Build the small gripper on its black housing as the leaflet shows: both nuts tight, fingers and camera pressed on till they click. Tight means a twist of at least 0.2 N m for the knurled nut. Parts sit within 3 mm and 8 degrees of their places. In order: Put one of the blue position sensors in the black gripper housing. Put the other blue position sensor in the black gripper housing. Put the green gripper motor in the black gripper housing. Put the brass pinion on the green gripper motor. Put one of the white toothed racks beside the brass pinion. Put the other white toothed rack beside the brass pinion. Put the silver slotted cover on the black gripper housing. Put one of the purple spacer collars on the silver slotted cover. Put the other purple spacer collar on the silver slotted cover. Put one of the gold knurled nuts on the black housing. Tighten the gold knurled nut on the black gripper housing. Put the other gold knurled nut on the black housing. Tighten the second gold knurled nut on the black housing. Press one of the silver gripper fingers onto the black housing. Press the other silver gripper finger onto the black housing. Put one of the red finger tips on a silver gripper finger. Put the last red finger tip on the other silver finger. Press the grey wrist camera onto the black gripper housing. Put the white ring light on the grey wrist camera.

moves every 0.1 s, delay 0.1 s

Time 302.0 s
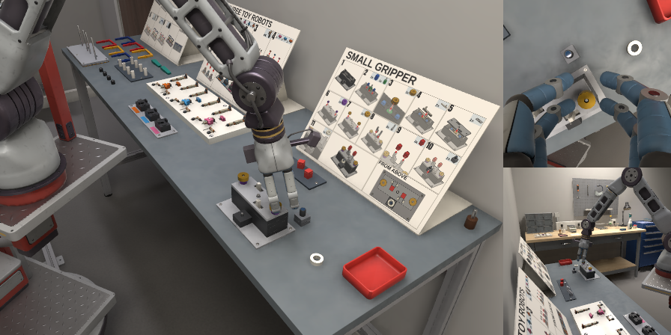C534 R520634418521598502507500400030t519477647i518523646m482524646r482477647e442505428

R500497500
hold
hold
R501498510500498500500t500501500i500499500r500501500
R502497522500496499500t500505499i500493498m500493498r500507498
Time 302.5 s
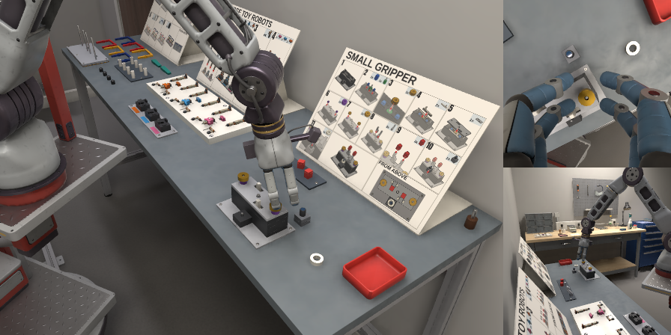C534 R520632418521598502508500400030t519477647i518523646m482524646r482477647e440504428

R503497540500492498500t500501500i500499500m500499500r500501500
R504499554501489497500t500503499i500496499m500496499r500504499
R506499565501487496500t500498501i500502501m500501501r500498501
R506500568501487496500m500501501
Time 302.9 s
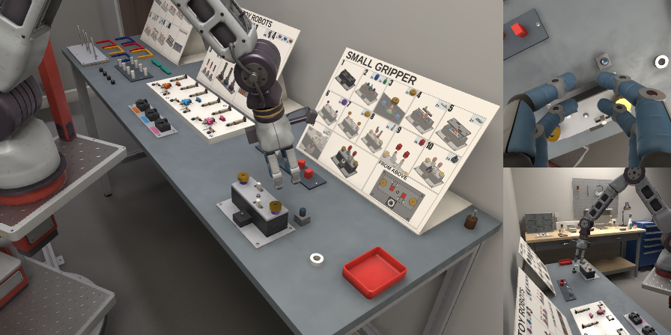C534 R521631436523597505520500402023t519480646i518519646m482520646r482480646e440503434

R505500570501486496500
R505500570502486496500
R505499570502486496500
R506500569502486497500
